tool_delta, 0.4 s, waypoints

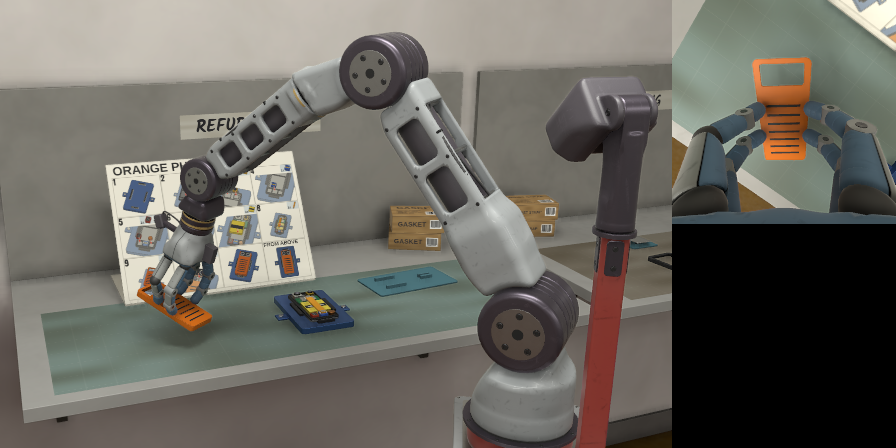R -286 576 1430, -29 95 14, 51 2 86, 42, tips 18 -28 146, 18 30 146, -18 30 146, -18 -30 147. Base. Camera 661, 0 29 96, 100 -1 0

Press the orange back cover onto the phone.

R426634463491503538485t500508498i500484496m500484496r500519495 B500500500
